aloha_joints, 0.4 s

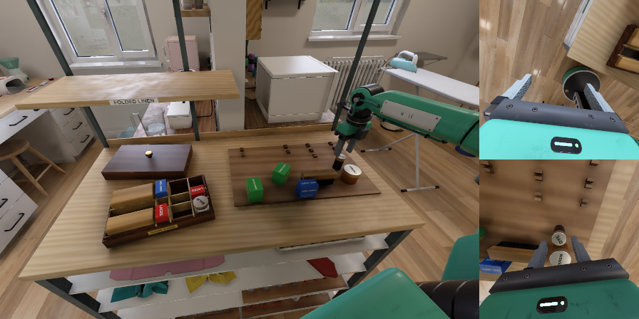R joints 108 80 -111 86 -86 87 4, 534 -622 94, 1 1 -100, 2 -100 -1, 50. L joints 139 68 -123 103 109 -99 32, 513 438 268, 0 0 -100, 0 -100 0, 110. Torso joints 617. Base. Head -23 39. Camera 133 -33 539, 71 -30 -63, -38 -92 0
[2.420, 1.181, -2.149, 1.799, 1.909, -1.720, 0.553, 1.00, 1.889, 1.388, -1.933, 1.499, -1.506, 1.515, 0.075, 0.46, 0.617, 0.000, 0.000, 0.000, -0.395, 0.682]

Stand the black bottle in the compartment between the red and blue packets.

[2.420, 1.182, -2.149, 1.799, 1.908, -1.720, 0.553, 1.00, 1.834, 1.380, -1.947, 1.500, -1.515, 1.454, 0.066, 0.46, 0.617, 0.000, 0.000, 0.000, -0.394, 0.682]
